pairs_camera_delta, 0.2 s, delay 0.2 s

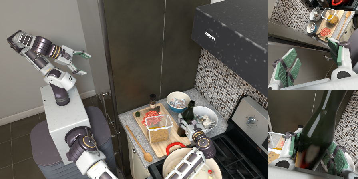R 281 155 1221, -18 -47 86, 98 -8 16, 60. L -259 -130 1190, 76 32 57, -20 94 -27, 82. Camera 1192, -3 -73 -68

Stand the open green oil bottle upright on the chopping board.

R: position x=-3 y=+36 z=+61 rotation rx=+0.1 ry=+1.7 rz=-4.5 grip=-9 | L: position x=-1 y=+0 z=+0
